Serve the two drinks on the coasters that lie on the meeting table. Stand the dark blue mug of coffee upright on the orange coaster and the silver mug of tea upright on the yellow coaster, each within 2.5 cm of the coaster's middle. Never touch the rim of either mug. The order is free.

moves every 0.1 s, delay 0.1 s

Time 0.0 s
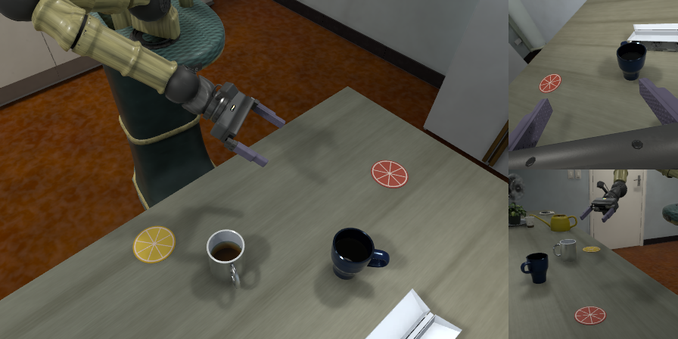C549 R513647401585545474469503405110e402571415

hold
R498500498500501501500
R495502495500502502500
R488504488501505503500
R481507481502509505500
R475511475502512507500
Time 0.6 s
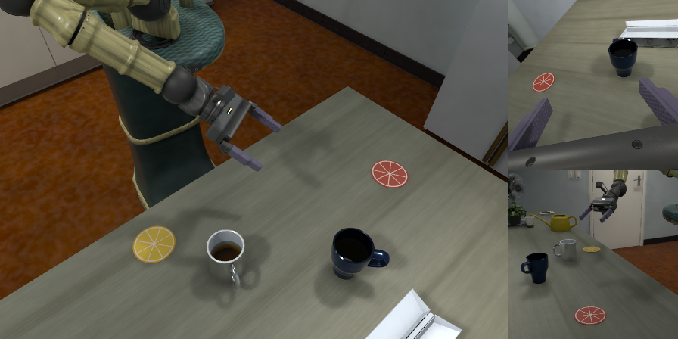C549 R509648397582549469463503407110e402569416

R472514472503513508500
R470518469504514508500
R468521467504515507500
R467523467503516506500e509498498
R467525467502516505500e508504495
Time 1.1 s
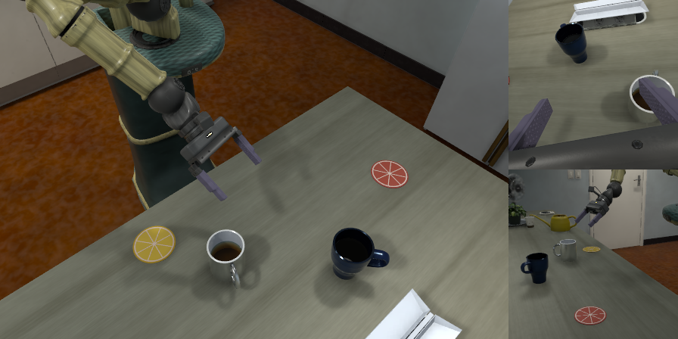C549 R494657381565561454441502420110e404563418

R470524470501514503500e504510493
R474523475501512502500e500514492
R481517482500509501500
R488512488500506501500
R494506494
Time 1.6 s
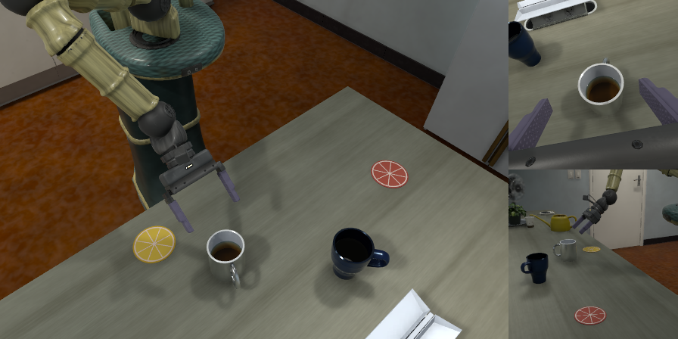C549 R482668368551564443425501434110e405569415

hold
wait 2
R500500500
R500501500
R501506498
R504513496499501500500
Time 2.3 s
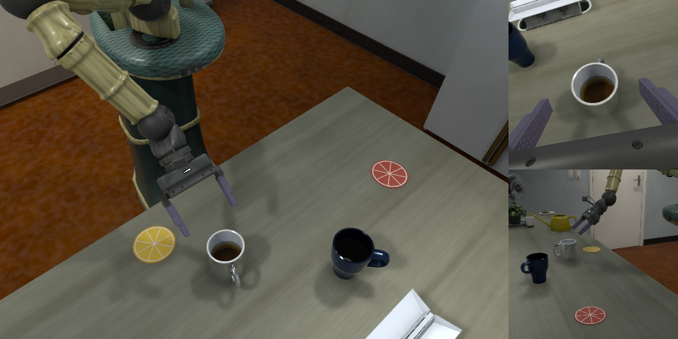C549 R480670366550564442424500436110e405570414

R507525492
R509534489
R510538488
R510536488
R509528490e510526490
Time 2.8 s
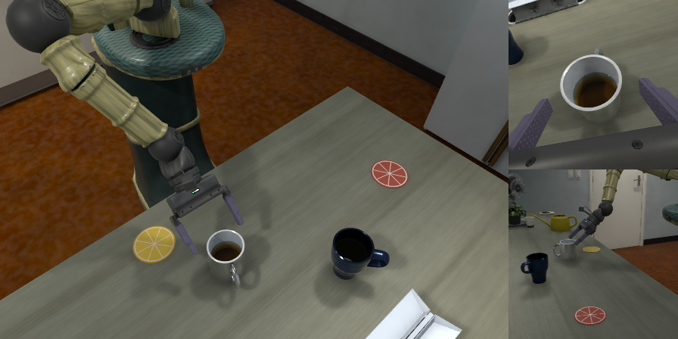C549 R484684361549564441423500436110e408585407

R506520492
R504513494
R503509496
R502505498
hold
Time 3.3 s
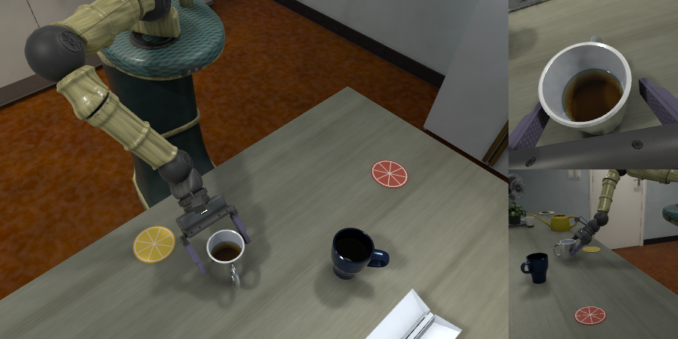C549 R487694357549564441423500436110e412595404

hold
R500499500500500500460
R500499500500500500460
R500499500500500500467
hold
